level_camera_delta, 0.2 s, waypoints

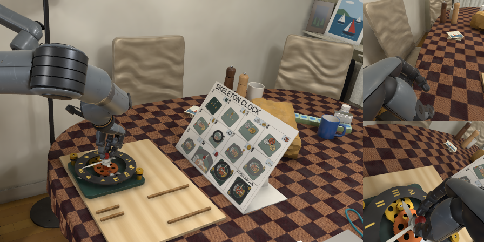R -169 639 1014, -8 100 -6, 46 9 88, 13, tips 16 30 124, 25 60 126, 6 59 124, -14 43 56. L -366 561 1308, 45 84 -29, -40 -10 -91, 13, tips 16 -26 123, 25 -67 125, 6 -43 74, -13 -40 67. Base. Camera 736, 5 44 90, 99 -11 0

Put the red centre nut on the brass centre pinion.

R500500500500500500506t500496500i501505500m500505500r500500501 L500500500500500500501t500500500i499500500m500500500r500500500 B500500500
